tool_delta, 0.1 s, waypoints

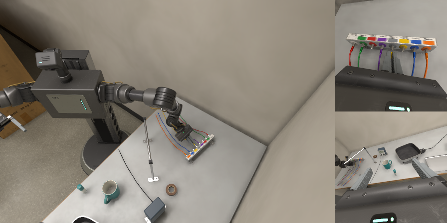R -663 719 415, 77 39 -51, -56 5 -82, 110. L 167 1098 607, 64 61 -46, -71 26 -65, 5. Base. Camera 1144, 0 78 62, 100 0 0

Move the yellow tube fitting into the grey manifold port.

R500500501 L501499501500501501495 B500500500
